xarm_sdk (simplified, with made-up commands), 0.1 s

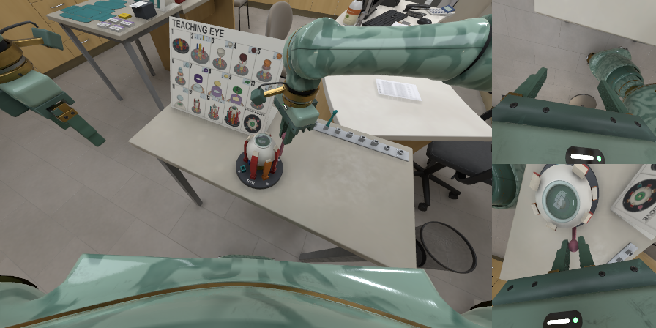R 459 -93 133, 0 -1 -100, 94 35 0, 17. L 382 360 220, -1 0 -100, -42 -91 1, 96. Base. Camera 159 3 478, 52 2 -86, 4 -100 0
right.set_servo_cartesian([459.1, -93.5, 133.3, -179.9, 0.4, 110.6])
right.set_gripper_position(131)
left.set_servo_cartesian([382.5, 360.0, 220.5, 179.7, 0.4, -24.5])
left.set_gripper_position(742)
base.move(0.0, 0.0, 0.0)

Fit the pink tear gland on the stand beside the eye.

right.set_servo_cartesian([457.5, -88.5, 131.8, -179.4, 0.2, 110.7])
right.set_gripper_position(0)
base.move(0.1, 0.0, 0.0)
